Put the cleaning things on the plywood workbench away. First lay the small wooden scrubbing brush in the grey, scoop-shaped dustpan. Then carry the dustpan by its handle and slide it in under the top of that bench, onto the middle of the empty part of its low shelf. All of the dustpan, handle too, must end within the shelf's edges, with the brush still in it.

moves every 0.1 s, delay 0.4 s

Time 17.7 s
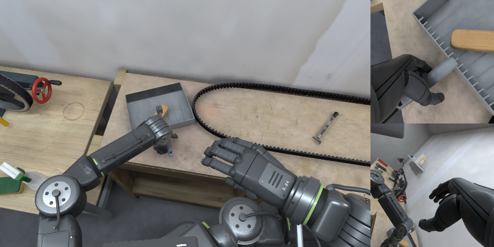C562 R514598282452579538434439543047t513509604i518569606m504569605r489570602l477571592e605628263 L486704342558575531576436514036t513485605i518436605m503437605r490436602l477434592e427645278

Lt500497500i500502500m500502500r500503500l500503500
Lt500494500i500504500m500505500r500505500l500505500
Li500504500r500505500l500505500
Lt500495500i500504500m500505500r500505500l500505500
Lt500496500i500504500m500505500r500505500l500505500
Lt500496500i500504500m500505500r500505500l500505500
Lt500496500i500504500m500505500r500505500l500505500
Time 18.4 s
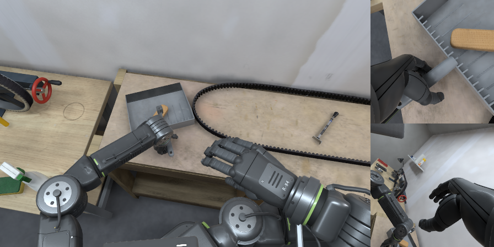C562 R514598282452579538434439543047t513509604i518569606m504569605r489570602l477571592e605628263 L486704342558575531576436514029t513481605i518439605m503440605r490439602l477438592e427645278

Lt500496500i500504500m500505500r500505500l500505500
Lt500495500i500504500m500505500r500505500l500505500
Lt499495500i500504500m500505500r500505500l500505500
Lt499495500i500504500m500505500r500506500l500505500
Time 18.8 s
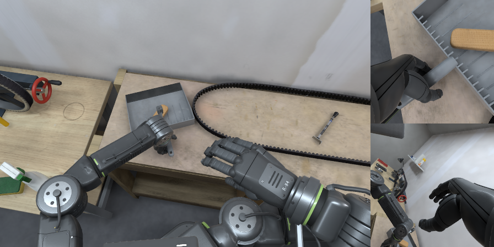C562 R514598282452579538434439543047t513509604i518569606m504569605r489570602l477571592e605628263 L486704342558575531576436514019t513476605i518444605m503446605r490446602l477444592e427645278

Lt500501500i500504500m500505500r500506500l500505500
Li500499500m500505500r500505500l500505500
Lt501490497i500503499m500501499r500502500l500502500
Lt503474489i499511496m500503497l501501500
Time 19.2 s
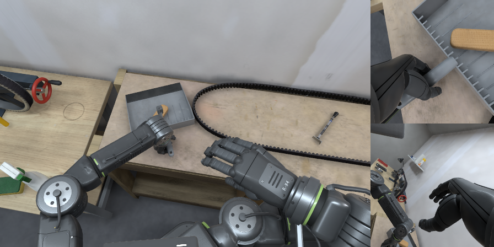C562 R514598282452579538434439543047t513509604i518569606m504569605r489570602l477571592e605628263 L486704342558575531576436514008t513471605i518449605m503452605r490452602l477451592e427645278

Lt505464480i499518492m500506495l501502499
Lt504468481i499519491m501507496l502504499
Lt502476486l502505498
Lt502479488m500502499
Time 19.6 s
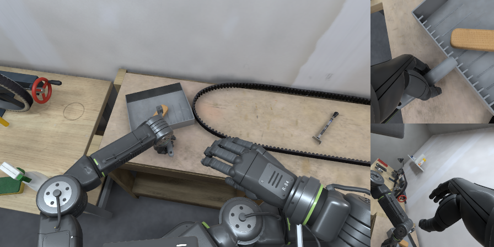C562 R514598282452579538434439543047t513509604i518569606m504569605r489570602l477571592e605628263 L486704342558575531576436514003t513469604i518451605m504457605r490457603l476454592e427645278

hold
hold
L498497501502500501500
L497495503504500502500
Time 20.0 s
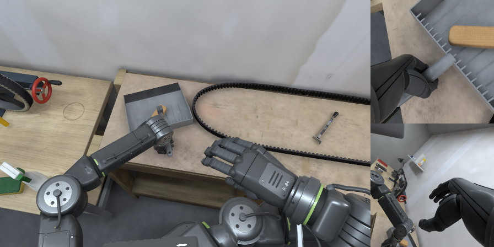C562 R514598282452579538434439543047t513509604i518569606m504569605r489570602l477571592e605628263 L486704342558576531576436514000t515459600i518453604m505462601r490457603l477455591e427645278

L495492506507501504500t502480489i499518491l500502500
L493489509509501505500
L491485512512502507500e497493499
L489482514515502508500t502481490i500520491e497495500
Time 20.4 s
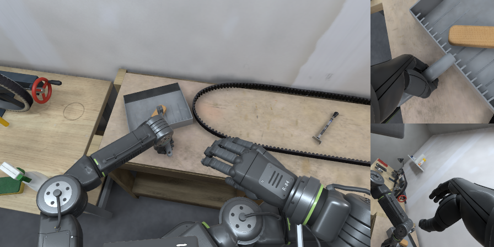C562 R514598282452579538434439543047t513509604i518569606m504569605r489570602l477571592e605628263 L486704342557576531576437514000t514459600i518452604m504462601r490457603l477456591e427645278

L489481515516502509500t502482490i501520490e496496499
L490483514515502508500i500521489l500499501e496499499
L492486511512502506500m501502499r500501500e496502499
L494490507510501504500t502483491l500499500e497504500
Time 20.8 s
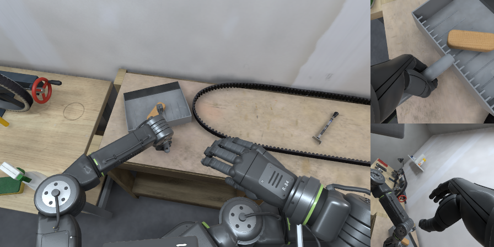C562 R514598282452579538434439543047t513509604i518569606m504569605r489570602l477571592e605628263 L483701346553575538580440506000t514457600i516452604m504462601r490457603l477458591e426643278

L497493503i499521489
L498496501504500502500
L499497499t501483490l500501500
hold
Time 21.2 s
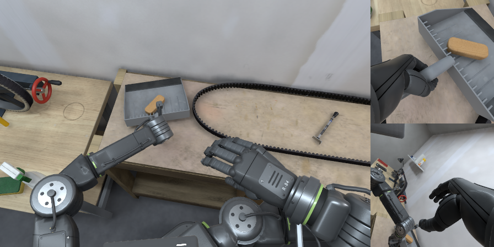C562 R514598282452579538434439543047t513509604i518569606m504569605r489570602l477571592e605628263 L480696351548573548584447497000t513456600i517452604m504462601r490457603l477457592e425643278

Li498521489
L500498499502500501500m499503499
Lt500484491l500499500
Li499522489
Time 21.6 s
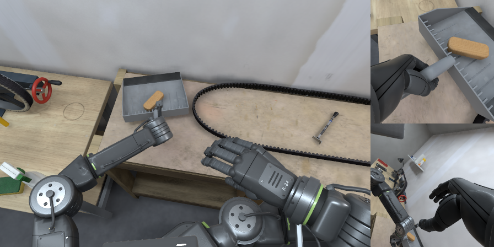C562 R514598282452579538434439543047t513509604i518569606m504569605r489570602l477571592e605628263 L480695352547572551586449494000t514457600i518452604m505462601r490458603l477457591e425643278

L498498497502501500500
L496497496502503500500i499523488m501502499l500501500
L493496493502505500500l500501500
L489495490502508501500
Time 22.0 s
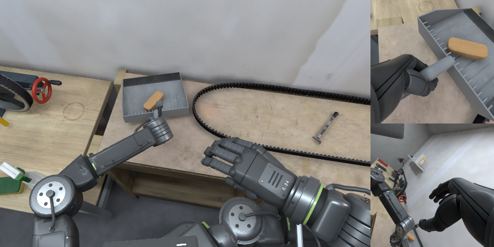C562 R514598282452579538434439543047t513509604i518569606m504569605r489570602l477571592e605628263 L480695352547572551586449494000t513456600i517452604m503463601r490458603l477457591e425643278

L485494487502512501500
L480493483502515500500t501485492
L477492479502518500500
L474491476502521500500
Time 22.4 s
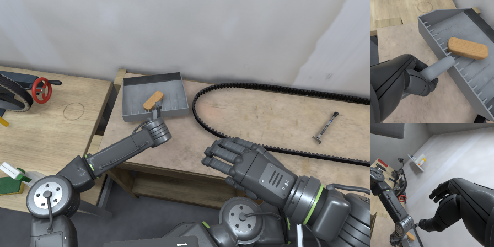C562 R514598282452579538434439543047t513509604i518569606m504569605r489570602l477571592e605628263 L478694351549572550585449490000t513456600i517452604m504463601r490458603l477458591e421643277

L473491473502523500500
L473491472502524500500e456496471
L474492470502524500500t500485492e458496469
L474493468502524500500
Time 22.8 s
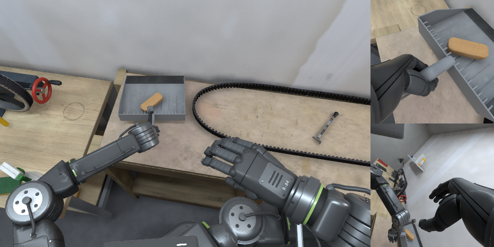C562 R514598282452579538434439543047t513509604i518569606m504569605r489570602l477571592e605628263 L472692346557571541582449475000t514457600i518452604m504463601r490458603l477458591e408642272

L475494466502524499500i499524487
L476495465501525499500
L477496463501525499500
L478497461502525499500i499524487
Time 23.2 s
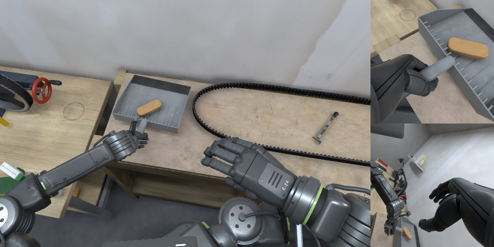C562 R514598282452579538434439543047t513509604i518569606m504569605r489570602l477571592e605628264 L463690337566571526573450453000t514457600i518452604m504463601r490458603l477458591e394641262

L480499458502524499500
L481500455502524499500
L483503451501524499500
L485506446501525498500
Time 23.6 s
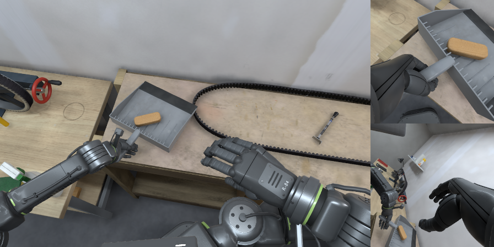C562 R514598282452579538434439543047t513509604i518569606m504569605r489570602l477571592e605628264 L455689325570571507557450435000t514457600i517452604m504463601r490458603l477458591e383642251

L488509442500525498500
L491511438500524498500e484508457
L494514436500524498500i498524486e486508456
L496515434500524498500
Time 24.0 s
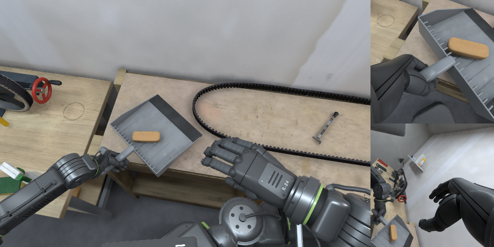C562 R514598282452579538434439543047t513509604i518569606m504569605r489570602l477571592e605628264 L449689310570571489537450422000t514457600i518453604m504463601r490458603l477458591e375644238

L498516437500523498500
L501517441500522498500
L504517449500520498500
L506516458500517498500
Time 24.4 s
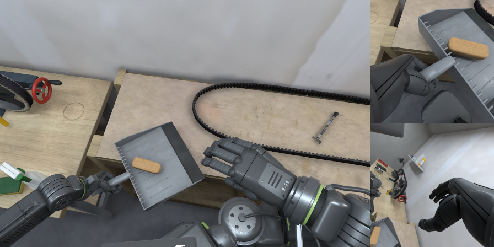C562 R513598282452579538434439543047t513509604i518569606m504569605r489570602l477571592e605628264 L446693292566570472517450415000t514457600i518453604m504463601r490458603l477458591e370646227

L507514468500514498500
L508512478500510499500
L507508487500507499500
hold
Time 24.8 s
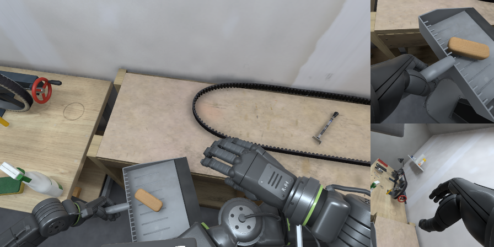C562 R513598282452579538433439543047t513509604i518569606m504569605r489570602l477571592e605628264 L445699270556570455493450414000t514457600i518453604m504463601r490458603l477458591e368650213

L502501497
L501500498500500498500
hold
L500499499500500498500
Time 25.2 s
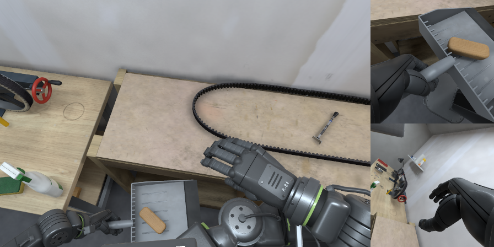C562 R513598282452579538434439543047t513509604i518569606m504569605r489570602l477571592e605628264 L447703263551569449483450415000t514457600i518453604m504463601r490458603l477458591e368652212

L500499500500500498500
hold
hold
hold
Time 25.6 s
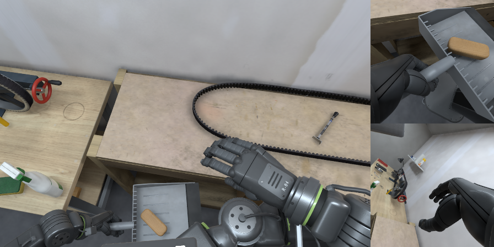C562 R513598282452579538434439543047t513509604i518569606m504569605r489570602l477571592e605628264 L447704262551569449483450415000t514457600i518453604m504463601r490458603l477458591e368652212

R500502499e500503496 L500501499e500500501
R500507499e500508496 L500506499e501504501
R500513499e500514497 L500512499500500498500e500512500
R500519499e500519499 L501518499e500519500
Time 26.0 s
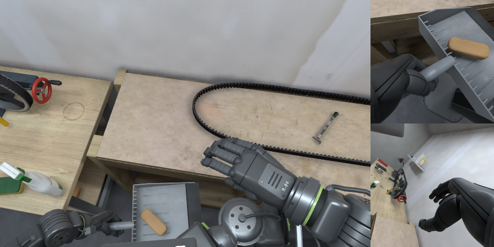C562 R513598282452579538434439543047t513509604i518569606m504569605r489570602l477571592e605628264 L447704262551568448482450416000t514457600i518453604m504463601r490458603l477458591e368653212

R501525499e500525500 L500524499e500526500
R501530499e501530501 L500529500e500530500
R501535499e501534503 L500534499e501533500
R500533499e501532502 L500532499e500532500
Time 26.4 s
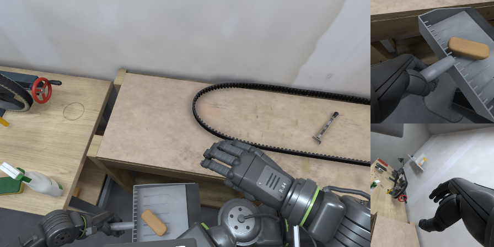C562 R513602282452579538434439543047t513509604i518569606m504569605r489570602l477571592e605632263 L447707262552568448482449416000t514457600i518453604m504463601r490458603l477458591e368655212

R500531499e500531501 L500531499e500532500
R500529499e500529500 L500529499e500531500
R500530498e500530500 L500530499e500532500
R500530498e500530500 L500529499e500531500
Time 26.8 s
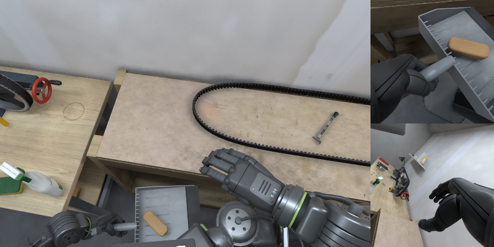C562 R514611282452579538434439543047t513509604i518569606m504569605r489570602l477571592e605640263 L447717262552568448482449416000t514457600i518453604m504463601r490458603l477458591e368663212

R500530499e500530500 L501529499e500531500
R501529499e500529500 L501528499e500531500
R501529499e500529500 L500528499e500531500
R501530499e500530500 L500529500e500531500
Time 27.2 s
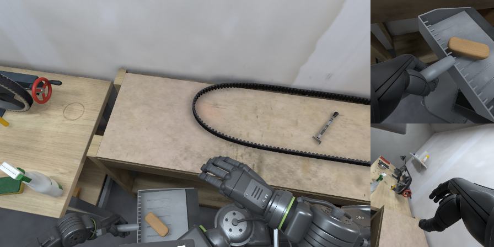C562 R513621282452579538434439543047t513509604i518569606m504569605r489570602l477571592e605650264 L447727262552568448482449416000t514457600i518453604m504463601r490458603l477458591e368673212

R500529499e500529500 L500529500e500531500
R500529499e500530500 L500529500e500531500
R500529499e500529499 L500528499e500531499
R500530499e500530500 L500529499e500531499
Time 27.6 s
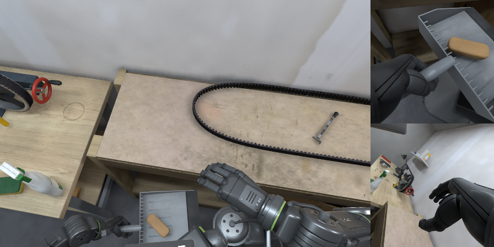C562 R514631282452579538434439543047t513509604i518569606m504569605r489570602l477571592e605660264 L447737262552568448482449416000t514457600i518453604m504463601r490458603l477458591e368683212

R500529499e500530500 L500529499e500531499
R500530499e500530500 L500529499e500531500
R500528499e500529499 L500527499e500530500
R501524499e499526497 L500523499e500528499
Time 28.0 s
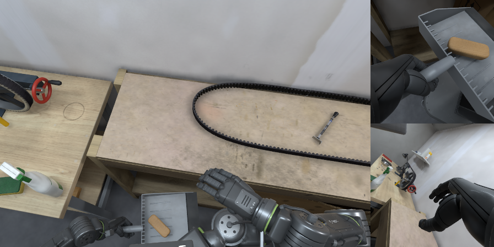C562 R513642282452579538434439543047t513509604i518569606m504569605r489570602l477571592e605673264 L447748262552568448482449416000t514457600i518453604m504463601r490458603l477458591e368696212

R501518499e499520497 L500518500e500523500
R500512499 L500512500e501516500
R500507499 Le501508500
hold
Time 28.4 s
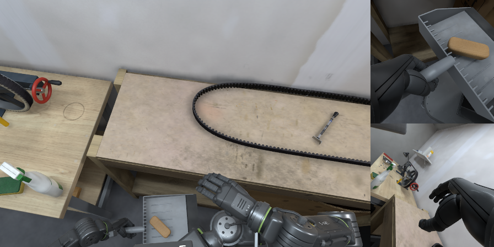C562 R513652282452579538433439543047t513509604i518569606m504569605r489570602l477571592e605682263 L447758262552568448482449416000t514457600i518453604m504463601r490458603l477458591e368705212

hold
hold
hold
hold
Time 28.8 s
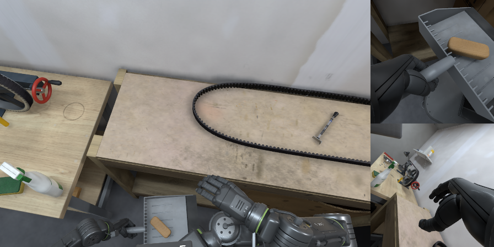C562 R513655282452579538434439543047t513509604i518569606m504569605r489570602l477571592e605685263 L447761262552568448482449416000t514457600i518453604m504463601r490458603l477458591e368709212

R500503499 L500503499
R500508499e500508500 L500507499e500510499
R500514499e500515499 L500514499e501516499
R500520499e500521499 L501520499e500523500
R500526499e500526499 L501525500e500528500
R501532499e501531501 L500531500t501485492i498525485e500532500
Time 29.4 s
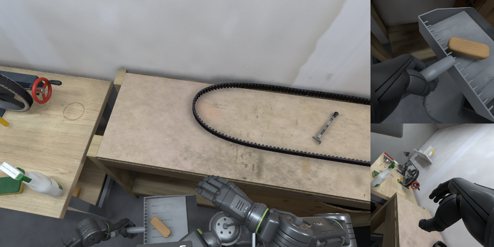C562 R513655282452579538434439543047t513509604i518569606m504569605r489570602l477571592e605686263 L447761262552568448482449416000t514457600i518453604m504463601r490458603l477458591e368709212

R501535499e501534503 L500534500e501533500
R501534499e501533503 L500533499e500532500
R500531499e500531501 L500530499e500531500
R500530499e500530500 L500530499e500531499
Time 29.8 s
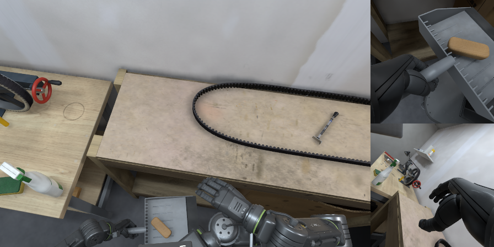C562 R513663282452579538434439543047t513509604i518569606m504569605r489570602l477571592e605695263 L447769262552568448482449416000t514457600i518453604m504463601r490458603l477458591e368718212

R500530499e500529500 L500529499e500531499
R500530499e500530500 L500529499e500531500
R500529499e500529500 L500528499e500531500
R500529499e500529500 L500528500e500530500
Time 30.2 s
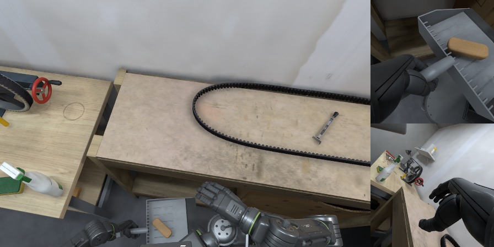C562 R513674282452579538434439543047t513509604i518569606m504569605r489570602l477571592e605705264 L447780262552568448482449416000t514457600i517453604m504464601r490458603l477458591e368728212

R500528499e500529499 L500528500e500530500
R501530499e500530500 L500529500e500531500
R501529499e500530500 L500529499e500531500
R500530499e500530500 L500529499e500531499
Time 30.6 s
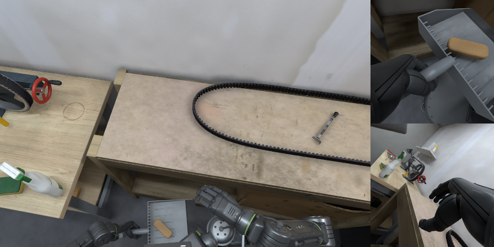C562 R513684282452579538434439543047t513509604i518569606m504569605r489570602l477571592e605715264 L447790262552568448482449416000t514457600i517453604m504464601r490458603l477458591e368738212

R500529499e500529500 L500529499e500531499
R500530499e500530500 L500529500e500531500
R500530499e500530500 L500529500e500531500
R500529499e500530499 L501528500e500531500
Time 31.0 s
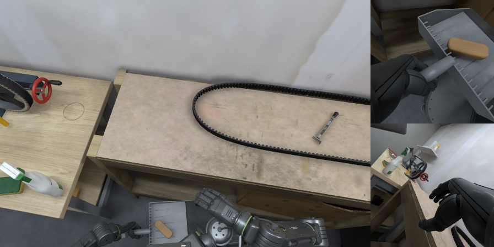C562 R514693282452579538434439543047t513509604i518569606m504569605r489570602l477571592e605723264 L447798262552568448482449416000t514457600i517453604m504464601r490458603l477458591e368746212

R500527499e500528499 L501526499e500530500
R501523499e499525497 L500523499e500528499
R501518499e499520498 L500518499e500522499
R500512499 L500511500e500515498
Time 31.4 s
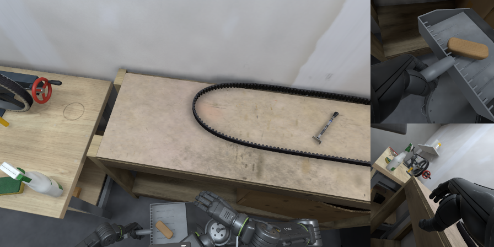C562 R513703282452579538434439543047t513509604i518569606m504569605r489570602l477571592e605733264 L447809262552568448482449416000t514457600i517453604m504464601r490458603l477458591e368756212

Le501508499
hold
hold
Lt500485492
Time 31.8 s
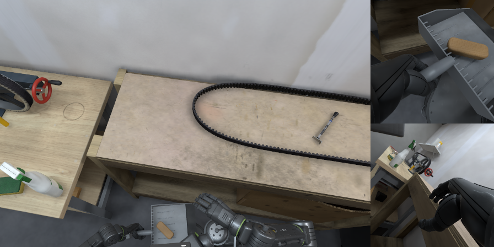C562 R514711282452579538434439543047t513509604i518569606m504569605r489570602l477571592e605742263 L447817262552568448482449416000t514457600i517453604m504464601r490458603l477458591e368766212

hold
hold
R501501500e500502499 L500501499e500502500
R501507500e500508498 L500507499e500507500
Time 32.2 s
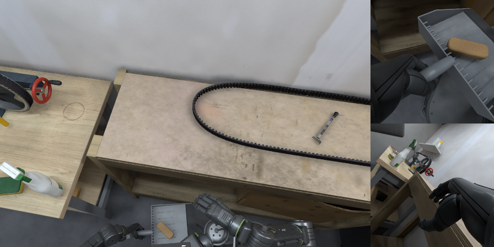C562 R513712282452579538434439543047t513509604i518569606m504569605r489570602l477571592e605743263 L447818262552568448482449416000t514457600i517453604m504464601r490458603l477458591e368766212

R500515499e500516499 L500515500e500516500
R500525499e500525500 L500524500e500525500
R500531499e501531501 L500530500e500531500
R500534500e501534502 L500533500e500533500
R500532499e501532501 L500532500e500533500
R500527499e500528499 L500527499e500530499
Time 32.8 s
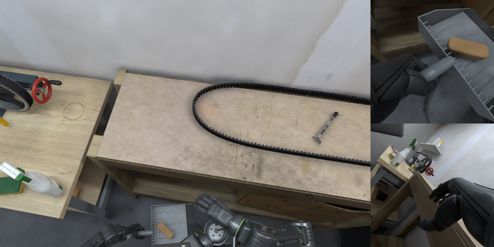C562 R513715282452579538434439543047t513509604i518569606m504569605r489570602l477571592e605747263 L447821262552568448482449416000t514457600i517453604m504464601r490458603l477458591e368770212

R500518499e499519498 L500518499e501523498
hold
L500502500
hold
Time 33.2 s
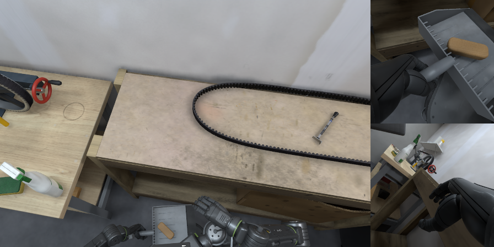C562 R513726282452579538434439543047t513509604i518569606m504569605r489570602l477571592e605758263 L447832262552568448482449416000t514457600i517453604m504464601r490458603l477458591e368781212

hold
L501499505500498499500
L503497510500496499500
L505495519501493499500
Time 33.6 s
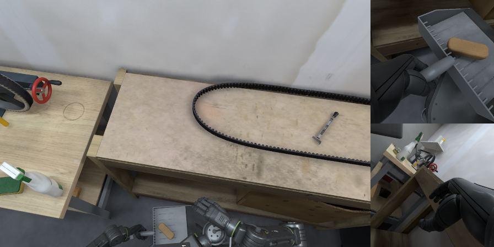C562 R513730282452579538434439543047t513509604i518569606m504569605r489570602l477571592e605760263 L447836262552568448482449416000t514457600i517453604m504464601r490458603l477458591e368784212

L507494526501490499500
L509493536501487499500
L512492545501483499500
L515492552501480499500
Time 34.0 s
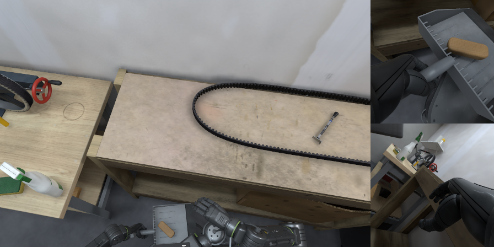C562 R513730282452579538434439543047t513509604i518569606m504569605r489570602l477571592e605760263 L448835265554568450485449415000t514457600i517453604m504464601r490458603l477458591e368784214

L518493558501478498500
L521495560501476498500
L523497561501476498500e522501549
L525500561501475499500
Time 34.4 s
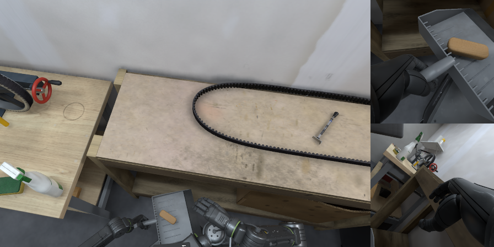C562 R513730282452579538434439543047t513509604i518569606m504569605r489570602l477571592e605760263 L452833279561568460500449414000t514457600i517453604m504464601r490458603l477458591e370784225

L527504560501475499500
L529508558502475499500
L531512556502475499500
L533516555502476499500e543514545
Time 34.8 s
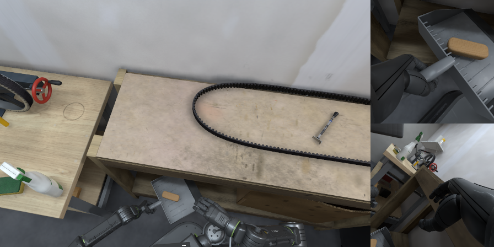C562 R513730282452579538434439543047t513509604i518569606m504569605r489570602l477571592e605760263 L459832297569567474520448417000t514457600i517453604m504464601r490458603l477458591e375784237

L535520553502476500500e548516543
L537523550502476500500
R500500499 L538525547503475500500
L539529543503475500500e560538526
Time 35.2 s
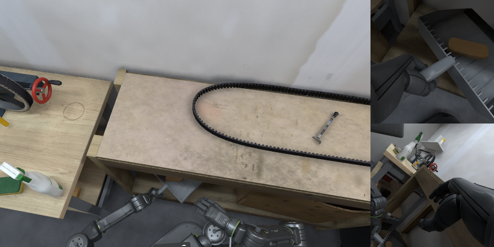C562 R513730282452579538434439543047t513509604i518569606m504569605r489570602l477571592e605760263 L470836320574567496544448427000t514457600i517453604m504464601r490458603l477458591e389788257

L539533536503475500500e563548517
L537537524502477500500e561549509
L533539513502480500500e556547501
L526537505501484500500e545537497
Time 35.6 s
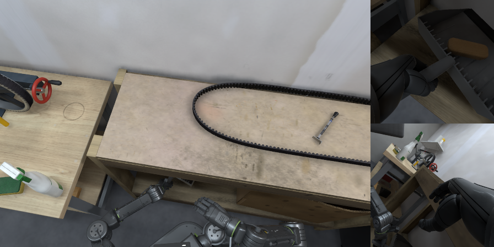C562 R514730282452579538434439543047t513509604i518569606m504569605r489570602l477571592e605760263 L483845336572568516562448441000t514457600i517453604m504464601r490458603l477458591e408795268

L520532501499488500500
L512526500498492501500
L506520500496496501500
L502515501496498501500
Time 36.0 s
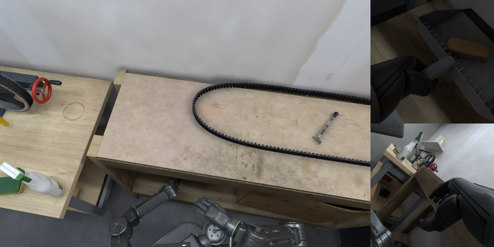C562 R514730282452579538434439543047t513509604i518569606m504569605r489570602l477571592e605760263 L494858343566568531574448457000t514457600i517453604m504464601r490458603l477458591e426810270

L501511501496499502500t500488494i499519490
L500507500t500496498i500507497
Lt500501500i500499500m500499500
Lt500501500m500498500r500498500l500498500
